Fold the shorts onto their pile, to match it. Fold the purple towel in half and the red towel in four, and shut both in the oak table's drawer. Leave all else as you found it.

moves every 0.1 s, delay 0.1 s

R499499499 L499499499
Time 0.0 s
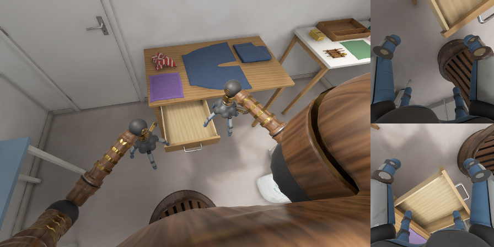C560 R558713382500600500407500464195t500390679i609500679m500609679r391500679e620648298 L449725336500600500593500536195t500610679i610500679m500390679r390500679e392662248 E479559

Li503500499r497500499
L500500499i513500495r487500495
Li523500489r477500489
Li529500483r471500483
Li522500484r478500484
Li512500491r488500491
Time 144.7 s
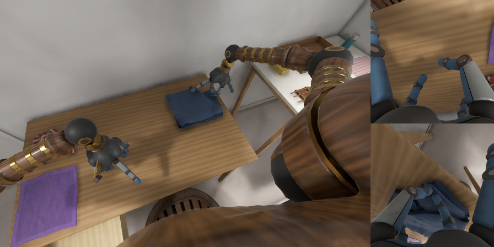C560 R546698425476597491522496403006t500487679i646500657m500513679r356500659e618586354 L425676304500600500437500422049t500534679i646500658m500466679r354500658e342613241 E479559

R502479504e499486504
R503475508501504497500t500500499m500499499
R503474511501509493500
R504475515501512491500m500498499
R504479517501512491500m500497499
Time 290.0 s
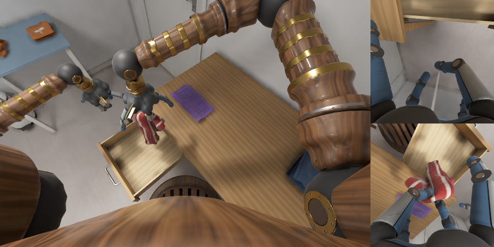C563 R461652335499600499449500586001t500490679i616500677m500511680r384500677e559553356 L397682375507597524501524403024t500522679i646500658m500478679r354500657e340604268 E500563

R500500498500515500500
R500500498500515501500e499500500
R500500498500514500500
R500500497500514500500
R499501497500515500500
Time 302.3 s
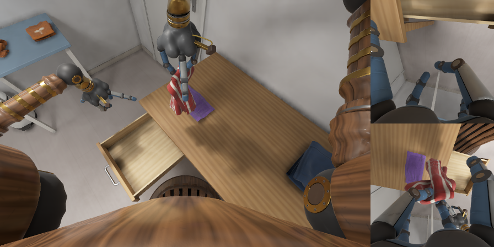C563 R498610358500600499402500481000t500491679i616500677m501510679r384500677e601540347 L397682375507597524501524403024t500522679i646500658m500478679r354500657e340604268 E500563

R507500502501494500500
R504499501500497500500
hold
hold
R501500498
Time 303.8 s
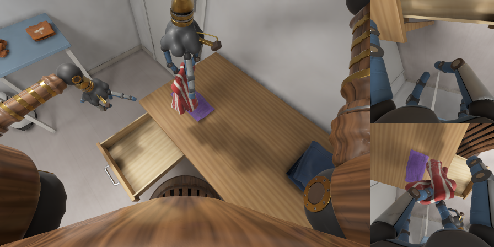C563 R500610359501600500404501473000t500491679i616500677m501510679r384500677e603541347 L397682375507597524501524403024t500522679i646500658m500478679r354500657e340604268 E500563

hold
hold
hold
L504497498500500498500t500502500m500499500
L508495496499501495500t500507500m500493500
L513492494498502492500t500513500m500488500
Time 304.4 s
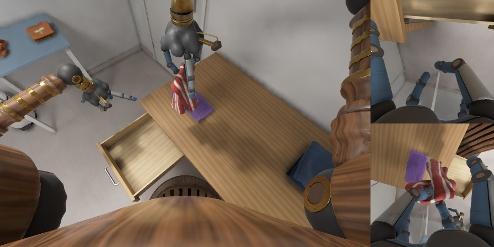C563 R500610359501600500404501473000t500491679i616500677m501510679r384500677e603541347 L397682375508597524502524403025t500522679i646500658m500478679r354500657e340604268 E500563

L516491493498502489500t500510500
L519490493498502487500
L520489492498502486500
L520489492497503486500
L520488492497503486500e503509497
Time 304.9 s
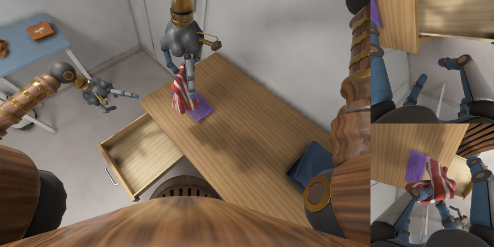C563 R500610359501600500404501473000t500491679i616500677m501510679r384500677e603541347 L407677371528594520503520402048t500534679i646500658m500466679r354500657e341608264 E500563

L521488492498503486500e504510496
L522489492498502485500e506513496
L521489492497502485500
L521489491497503486500
L521489491498503486500
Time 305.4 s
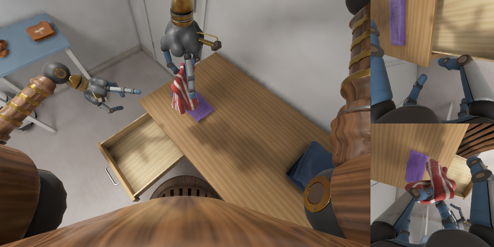C563 R500610359501600500404501473000t500491679i616500677m501510679r384500677e603541347 L419671367554583513503514401049t500534679i646500658m500466679r354500657e343614261 E500563

L521489492498503485500
L521489492497503485500
L521489492497502486500
L522490491497502486500
L522490491498503486500e511517501
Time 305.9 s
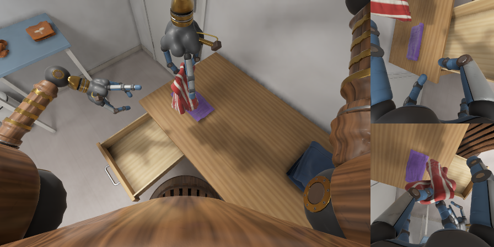C563 R500610359501600500404501473000t500491679i616500677m501510680r384500677e603541347 L431665363575566507501509400049t500534679i646500658m500466679r354500657e348624258 E500563

L521490492498503486500
L521489492497503486500
L522489491497503485500
L522490491497503485500
L522490492497502486500
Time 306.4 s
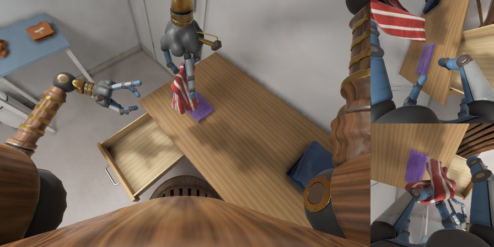C563 R500610359501600500404501473000t500491679i616500677m501510679r384500677e603541347 L443658358590544499497504400049t500534679i646500658m500466679r354500657e355634257 E500563

L522490492498502486500e516517501
L520491492498503487500e515516502
L518492493498502489500e515515502
L515494494498502491500
L511495495499501493500
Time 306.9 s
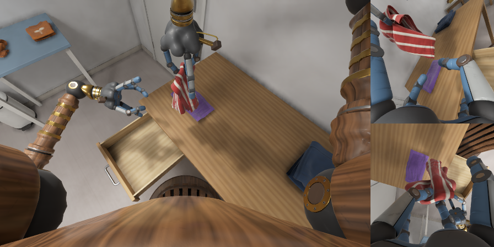C563 R500610359501600500404501473000t500491679i616500677m501510679r384500677e603541347 L454653355598520494494501400049t500534679i646500658m500466679r354500657e364643257 E500563

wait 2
L501499499
hold
L501499499
hold
R502499498500498501500 L500498499
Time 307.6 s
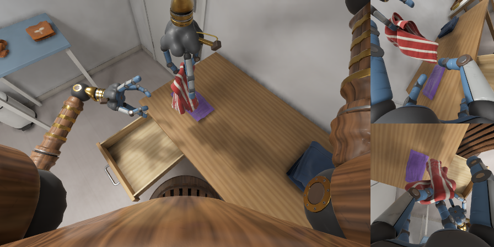C563 R499610359501600500404501473000t500491679i616500677m501510680r384500677e603541347 L456652354599514493493500400049t500534679i646500658m500466679r354500657e367646256 E500563

R502499498500495501500
R501499499500492500500 L499497500500500499500
R501499499500489500500 L498496500
R501499499500487500500 L497495500
R501499499500486500500 L497495501500500499500
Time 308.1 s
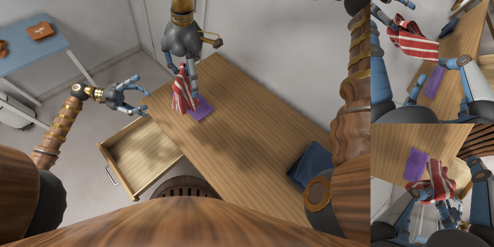C563 R500610359500600499408500462000t500491679i616500677m501510680r384500677e603542347 L455651354599513493493500400049t500534679i646500658m500466679r354500657e366646256 E500563

R501499499501485500500e499502501 L498494501
R501499499501485500500 L498494501500499499500
R501499499500486500500 L497494501
R501499498500486500500 L497495501
R501500499500486500500 L498494501500500499500
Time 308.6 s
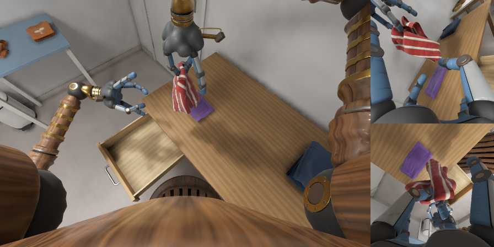C563 R500610359500600500422500438000t500491679i616500677m501510680r384500677e603544348 L453648355599512494494500400049t500534679i646500658m500466679r354500657e366645257 E500563

R501500499500486500500e499503501 L499494500
R502499499500486500500 L499494500500499499500
R502499498500485500500 L498493500500499499500
R501499498500485501500 L498493501500500499500
R501499499500486501500 L499494501500500499500
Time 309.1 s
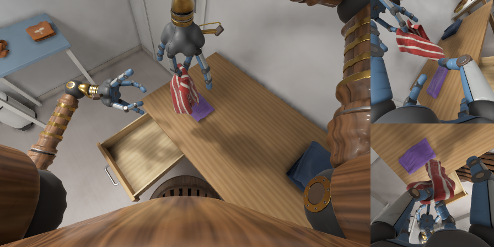C563 R500610359500600500442500419000t500491679i616500677m501510680r384500677e603546348 L452645356599510495495500400049t500534679i646500658m500466679r354500657e366645257 E500563

R501499499500486500500e498502501 L499494501
R501499499500486500500 L499493500500499499500
R501499498501486500500 L499493500
R501500498501485500500 L499493500500500499500
R501499499500485500500 L500493500500500499500
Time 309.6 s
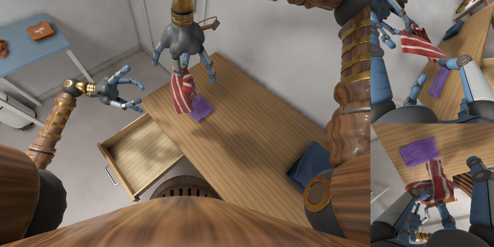C563 R500610359500600500466500406000t500491679i616500677m501510680r384500677e603548348 L451642357600508495495500400049t500534679i646500658m500466679r354500657e365645257 E500563

R501499500500486500500e499503501 L500493500
R502499499500486500500 L500493500500499499500
R502500498500486500500 L499492500
R501500498500486500500 L500492500501500499500e497498504
R501499499500485500500e499502500 L501492500501500499500e497498505
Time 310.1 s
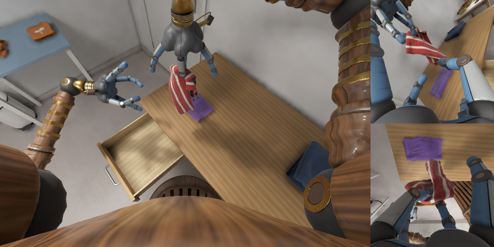C563 R500610359500600500494500400000t500491679i616500677m501510680r384500677e603551349 L450638358600507496496500400049t500534679i646500658m500466679r354500657e365644257 E500563

R501499499500485500500 L500493500500500498500e499499504
R501499499500486501500 L500492500
R501499499500486501500 L500492500
R502499499500486500500 L501492500500500499500
R501499498500486500500 L501492500
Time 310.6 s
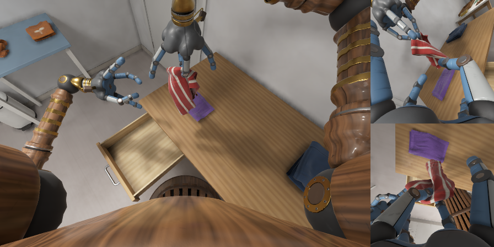C563 R500610359500600499522499402000t500491679i616500677m501511680r384500677e603552349 L449634358600505496496500400049t500534679i646500658m500466679r354500657e364643258 E500563

R501499498500485500500e498502501 L501491500500499499500
R501499499501485500500 L501491500
R501499499501486500500 L501491500500500499500
R501499499500486500500 L501491501
R501499499500486500500 L501492501500500499500
